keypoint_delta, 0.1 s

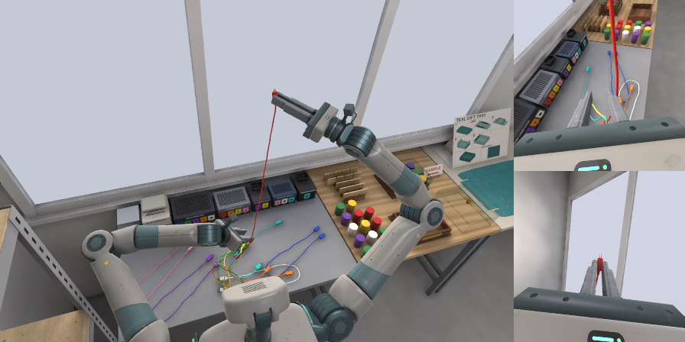R 77 521 818, -85 -19 48, 49 4 87, 12. L -3 1113 747, 51 72 47, 68 0 -73, 34. Base. Camera 1348, 2 71 71, 100 -3 0

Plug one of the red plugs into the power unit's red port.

R500500500505500510495499490 L488500488513513464464512517 B500500500
